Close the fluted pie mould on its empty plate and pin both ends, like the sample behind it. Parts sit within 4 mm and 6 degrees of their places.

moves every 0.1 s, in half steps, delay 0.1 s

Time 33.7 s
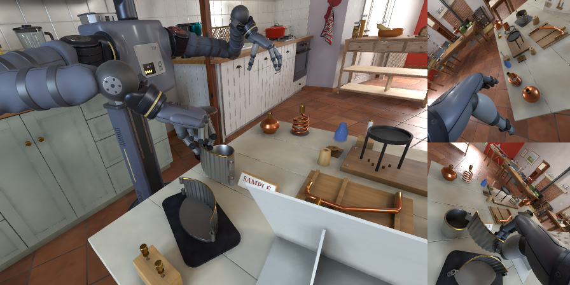C527 R485558360515599503596484521000t515539624i524552625m506554625r490543556l478542551e376509348 L549536484500600500413500549096t515512623i521394624m504394625r488393622l472396602e524524568

R426536430500474500500
R430550435500474500500
R442564448500478500500
R455574460500480500500
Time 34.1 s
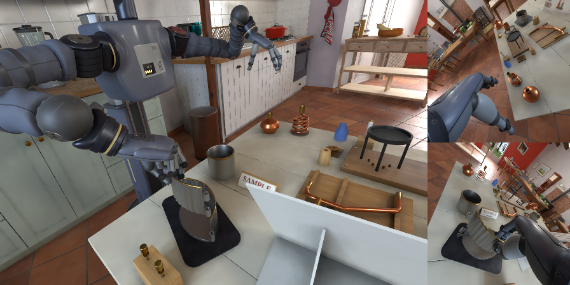C527 R470568346515599506591484538000t515539624i524552625m506554625r490543556l478542551e368508351 L549536484500600500413500549096t515512623i521394624m504394625r488393622l472396602e524524568

R473570477500486500500
R489556491498490501500
R495530497
R498508501
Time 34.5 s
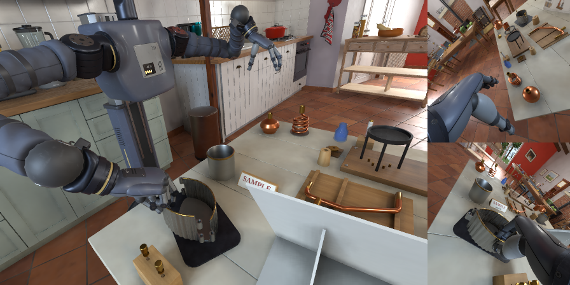C527 R466581342514599507588484545000t515539624i524552625m506554625r490543556l478542551e370510350 L550536484500600500413500549096t515512623i521394624m504394625r488393622l472396602e524524568

hold
hold
hold
hold
R505506503504504499500
